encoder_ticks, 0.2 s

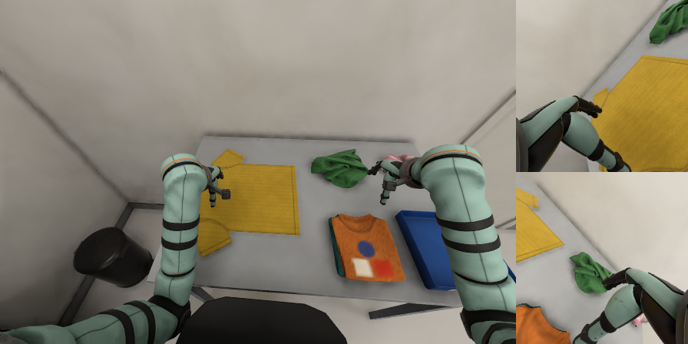R joints 22 36 1 124 73 -123 66, 460 -297 172, 0 0 -100, 100 0 0, 81, tips 13 -10 103, 18 89 104, 3 90 105. L joints 20 -6 -5 126 37 -130 52, 439 155 139, 0 0 -100, -100 0 0, 81, tips 13 10 103, 18 -89 104, 3 -90 105. Torso joints 281. Base. Camera 118 2 605, 65 6 -76, 8 -100 -1
2299,2453,2060,3455,2880,652,2797,81,13,-10,103,18,89,104,3,90,105,2271,1984,1989,3485,2466,564,2642,81,13,10,103,18,-89,104,3,-90,105,281,0,0,2048

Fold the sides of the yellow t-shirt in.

2300,2453,2060,3455,2880,651,2798,81,13,-10,103,18,89,104,3,90,105,2271,1985,1989,3485,2466,565,2642,81,13,10,103,18,-89,104,3,-90,105,281,0,0,2048
